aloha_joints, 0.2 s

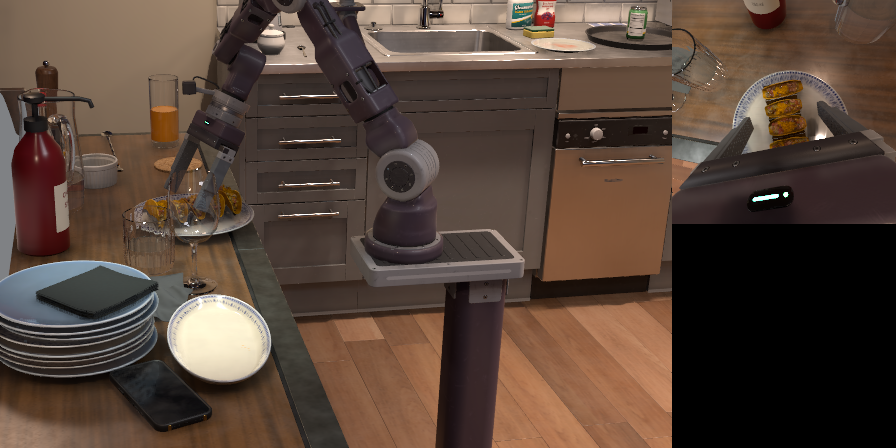R joints 34 32 -23 102 53 53 71, 438 -255 1007, 46 17 -87, 34 -94 0, 110. Camera 601 1633 1656, -21 -91 -35, -98 21 3
[0.597, 0.561, -0.400, 1.779, 0.933, 0.919, 1.244, 1.00]

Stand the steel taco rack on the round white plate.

[0.597, 0.494, -0.434, 1.752, 0.863, 0.998, 1.306, 1.00]
